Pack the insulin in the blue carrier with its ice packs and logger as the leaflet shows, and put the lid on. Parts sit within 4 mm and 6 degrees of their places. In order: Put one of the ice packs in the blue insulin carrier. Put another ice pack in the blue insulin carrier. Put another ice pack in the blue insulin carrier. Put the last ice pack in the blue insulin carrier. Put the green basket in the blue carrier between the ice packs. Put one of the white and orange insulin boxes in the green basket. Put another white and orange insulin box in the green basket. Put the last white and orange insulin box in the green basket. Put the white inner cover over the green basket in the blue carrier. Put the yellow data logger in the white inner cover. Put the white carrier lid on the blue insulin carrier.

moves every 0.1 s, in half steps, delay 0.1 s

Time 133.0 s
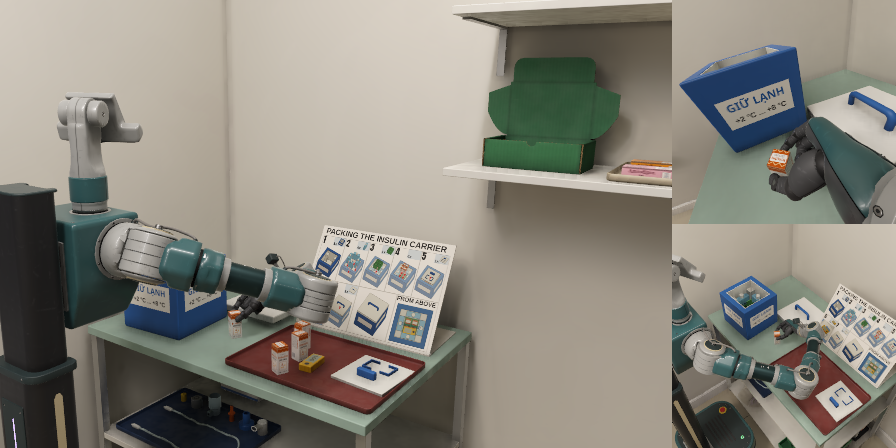C513 R432654640430564468458499591024t515519624i515572625m507544566r490541558l479541552e486610554

Rm499500506
R496498499502500494500m499499505r500500504
R496496499507500485500l501500502
R494494498510500476500r500500502e511470493
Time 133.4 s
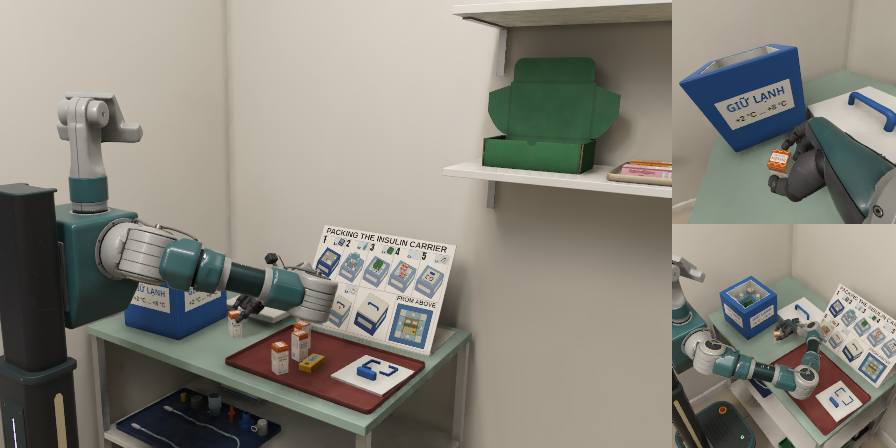C513 R432654640432566469457499590027t515518624i515575626m506544573r490541564l478539558e486610554

R494492498513500473500l501500502
R494492498515500469500l500500501
R492494497515500467500
R492494497515500467500
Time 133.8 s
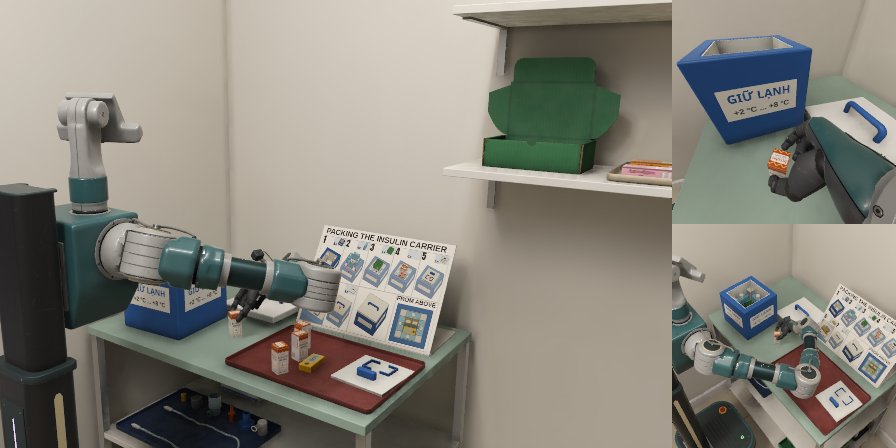C513 R432653640447581476457499590026t515518624i515575626m506543574r490541566l479539559e488604552

R492494497515500467500
R493494496516500465500
R491494495516500463500
R491494497516500465500
